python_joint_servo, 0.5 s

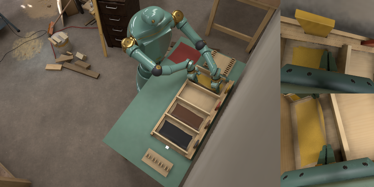R joints 90 -7 -105 75 76 -74 93, 535 134 843, 45 18 -87, 37 -93 0, 2. L joints 69 15 -46 52 59 -86 69, 717 211 842, 43 2 -90, 31 -94 13, 2. Torso joints 285. Base. Camera 1087 -655 2396, -42 18 -89, 55 83 -9
right.servo_j([1.572, -0.121, -1.833, 1.301, 1.325, -1.284, 1.627])
right.gripper.move(0.002)
left.servo_j([1.200, 0.262, -0.808, 0.912, 1.031, -1.494, 1.207])
left.gripper.move(0.002)
torso.move(0.285)
base.move(0.000, 0.000, 0.000)

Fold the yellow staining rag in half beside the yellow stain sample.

right.servo_j([1.563, -0.120, -1.839, 1.292, 1.323, -1.286, 1.628])
right.gripper.move(0.001)
left.servo_j([1.201, 0.247, -0.813, 0.888, 1.018, -1.471, 1.198])
left.gripper.move(0.000)
